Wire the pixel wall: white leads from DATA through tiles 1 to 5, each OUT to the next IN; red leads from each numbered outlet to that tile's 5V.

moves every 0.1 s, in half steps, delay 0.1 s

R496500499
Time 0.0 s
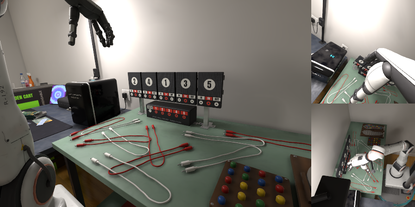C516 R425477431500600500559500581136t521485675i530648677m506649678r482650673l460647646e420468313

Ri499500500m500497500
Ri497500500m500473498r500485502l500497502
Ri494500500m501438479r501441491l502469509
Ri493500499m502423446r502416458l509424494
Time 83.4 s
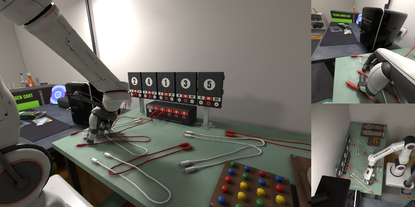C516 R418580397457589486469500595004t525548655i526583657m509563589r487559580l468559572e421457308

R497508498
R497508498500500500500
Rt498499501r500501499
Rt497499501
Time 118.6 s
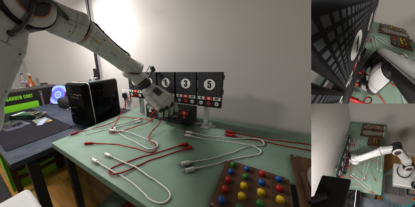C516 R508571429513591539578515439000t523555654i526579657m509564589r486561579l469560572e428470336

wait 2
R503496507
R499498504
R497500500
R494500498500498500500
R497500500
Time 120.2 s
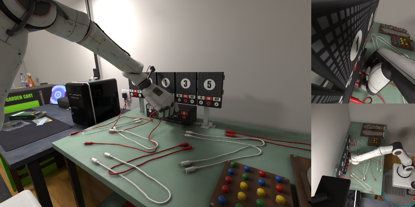C516 R508571429513591539578515439000t523554655i526579658m509564589r486561579l469560572e428470336

Rt500497500i500503500
Rt500497500i499505499m500499506r500498505l501498504
Rt501498500i499504499m500499508l500498504
Rt501498500i499502499m500500508r500497510l501497508
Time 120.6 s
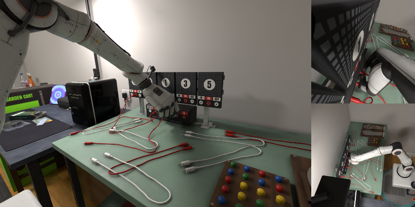C516 R508571430513591539578515440002t523551655i526583657m509563590r486561580l469559573e428470336

Rt501499500i500499500m500500505l500499505
Rr500500505l501500505
Rm500500503r500500503l501500502
Rm500500503r500500503l501500502
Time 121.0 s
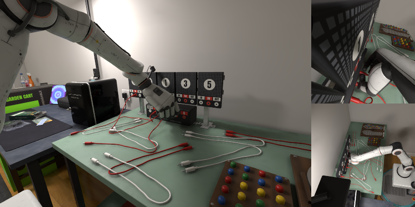C516 R508571430513591539578515440004t524549654i525585657m509563598r486558590l469556580e428470336

Rm500500503l500500502
R497500498m500500503r500499502l500500502
R495496497m499500503
R490490490l501499501
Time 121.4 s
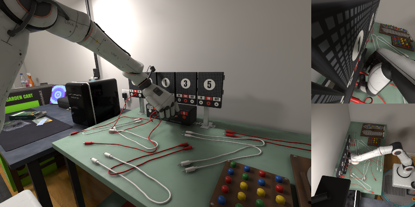C516 R508571429513591539578515440004t524549654i525585657m509562602r486557593l469557583e428470336

R484484484m500500502l501499501
R477482474
R468480460
R464484447500502500500
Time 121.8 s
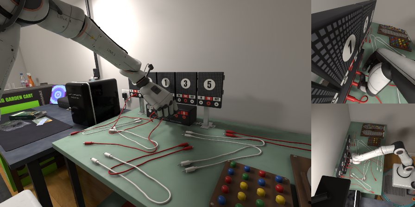C516 R505567426513591539578515440003t524549654i525585657m509562605r486557594l470556584e425468332

R464488437498508499500
R475498428498516499500
R491510420498526496500
R506520416497536493500
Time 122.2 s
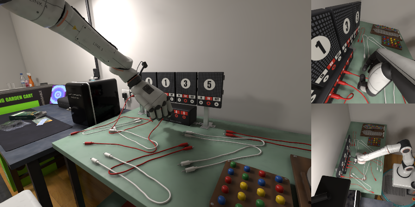C516 R499565413516591539575514435003t524549654i525585657m509562605r486557594l470556584e420462321

R512524415498542489500
R516526413498544486500
R516526413496544485500
R516526413494542484500
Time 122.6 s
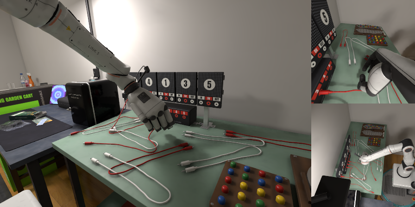C516 R502569394533589532554510417003t524549654i525585657m509562605r486557594l470556584e419461318

R516526416494540481500
R513522431494534484500
R508516454497524488500
R504510474496514492500
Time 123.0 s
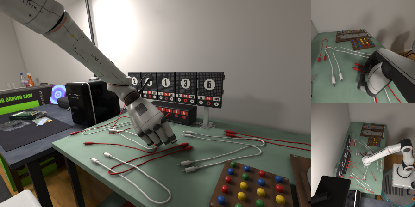C516 R507573375550584518530502405003t524549654i525585657m509562605r486557594l470556584e421462320

R501506488
R500502497498504499500
R499500502500502500500
hold
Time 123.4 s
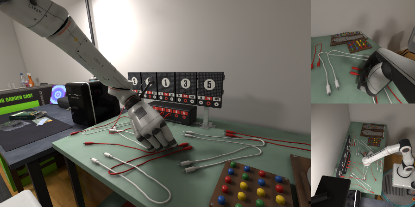C516 R508574372554583513524500403003t524549654i525585657m509562605r486557594l470556584e422463321

R504502501
R516504502
R529506504
R540510506500498500500
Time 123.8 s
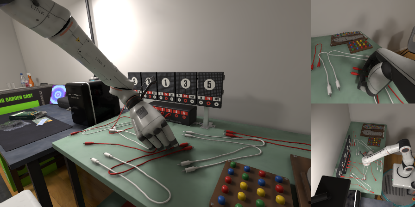C516 R510574372554583513524500403003t524549654i525585657m509562605r486557594l470556584e423463322

R536514508
R523518506
R507516510501496498500
R498512516501492498500
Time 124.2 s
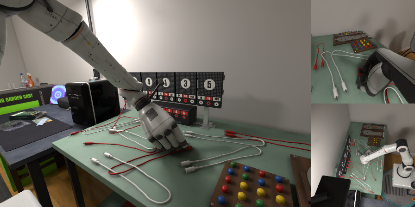C516 R517577373554583514525500403003t524549654i525585657m509562605r486557594l470556584e427465326

R492510521501490498500
R490510525498488499500
R489510526500486500500
R487510528500486500500
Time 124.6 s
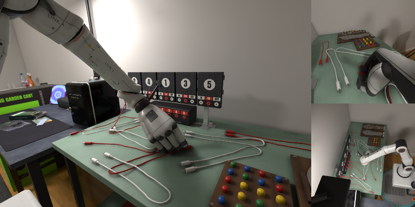C516 R516579378553583517531500405003t524549654i525584656m509562605r486557594l470556584e427466327

R490512525502488501500
R492510519502492501500
R495504511503494500500
hold
